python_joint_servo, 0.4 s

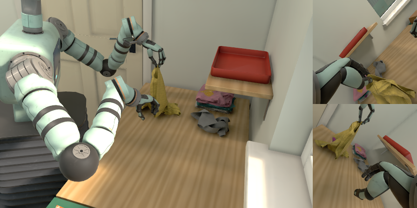R joints 37 66 -36 141 59 -80 73, 427 -161 173, 19 9 -98, 88 42 21, 34, tips 13 16 105, 18 62 105, 3 62 105. L joints 50 16 -10 120 75 -130 61, 511 80 271, 18 -10 -98, -86 47 -21, 0, tips 16 -35 103, 20 -47 105, 4 -46 105. Torso joints 228. Base. Camera 280 -977 723, 18 84 -52, 98 -20 2
right.servo_j([0.654, 1.145, -0.623, 2.454, 1.025, -1.395, 1.278])
right.gripper.move(0.034)
right.move_thumb(0.013, 0.016, 0.105)
right.move_index(0.018, 0.062, 0.105)
right.move_middle(0.003, 0.062, 0.105)
left.servo_j([0.881, 0.273, -0.172, 2.098, 1.306, -2.267, 1.060])
left.gripper.move(0.000)
left.move_thumb(0.016, -0.035, 0.103)
left.move_index(0.020, -0.047, 0.105)
left.move_middle(0.004, -0.046, 0.105)
torso.move(0.228)
base.move(0.000, 0.000, 0.000)

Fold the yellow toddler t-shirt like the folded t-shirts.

right.servo_j([0.653, 1.146, -0.622, 2.454, 1.025, -1.394, 1.277])
right.gripper.move(0.035)
right.move_thumb(0.013, 0.015, 0.104)
left.servo_j([0.882, 0.273, -0.172, 2.098, 1.306, -2.267, 1.061])
left.move_thumb(0.015, -0.053, 0.095)
left.move_index(0.017, -0.032, 0.098)
left.move_middle(0.004, -0.040, 0.102)
base.move(0.000, 0.000, -0.004)
